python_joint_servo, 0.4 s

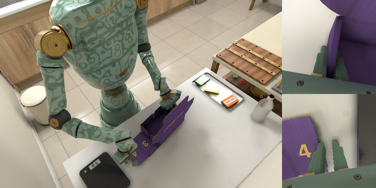R joints 24 32 -42 85 66 -101 64, 407 -267 25, 0 -5 -100, -1 -100 5, 15. L joints 0 4 -28 93 -1 -66 52, 429 111 32, 61 0 -79, -1 -100 -1, 9. Torso joints 417. Base. Camera 768 -446 1001, -48 42 -77, 72 69 -7
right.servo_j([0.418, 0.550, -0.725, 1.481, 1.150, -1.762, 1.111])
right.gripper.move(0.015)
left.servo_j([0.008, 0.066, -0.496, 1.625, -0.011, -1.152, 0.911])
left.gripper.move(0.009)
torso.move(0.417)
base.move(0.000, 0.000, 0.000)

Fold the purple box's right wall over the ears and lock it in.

right.servo_j([0.397, 0.590, -0.661, 1.537, 1.287, -1.718, 1.043])
right.gripper.move(0.016)
left.servo_j([0.010, 0.067, -0.505, 1.595, -0.037, -1.116, 0.923])
left.gripper.move(0.000)
base.move(0.000, 0.000, -0.001)
